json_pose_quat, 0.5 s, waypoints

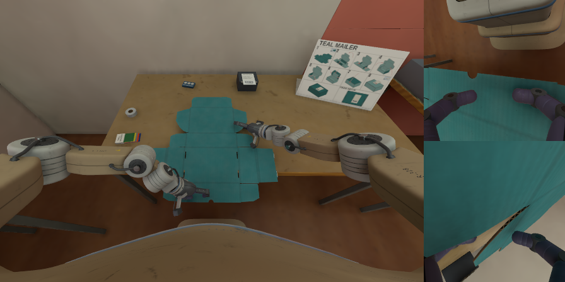R 606 -143 34, 67 55 -50, -18 77 61, 44, tips 0 -30 130, 0 30 131. L 255 54 -4, 0 -42 -91, 1 91 -42, 44, tips 0 31 129, 0 -30 131. Base. Head 0 55. Camera 91 -1 632, 57 0 -82, 0 -100 0
{"right": {"position": [0.606, -0.143, 0.034], "rotation": [0.369, 0.042, 0.865, 0.336], "gripper": 0.044, "thumb": [0.000, -0.030, 0.130], "index": [0.000, 0.030, 0.131]}, "left": {"position": [0.255, 0.054, -0.004], "rotation": [0.001, -0.005, -0.976, 0.215], "gripper": 0.044, "thumb": [0.000, 0.031, 0.129], "index": [0.000, -0.030, 0.131]}, "base": [0.000, 0.000, 0.000], "head": [0.000, 0.961]}

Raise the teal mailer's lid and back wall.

{"right": {"position": [0.615, -0.115, 0.033], "rotation": [0.369, 0.042, 0.866, 0.335], "thumb": [0.000, -0.031, 0.130]}, "left": {"rotation": [0.001, -0.004, -0.976, 0.216], "thumb": [0.000, 0.031, 0.130], "index": [0.000, -0.030, 0.132]}}
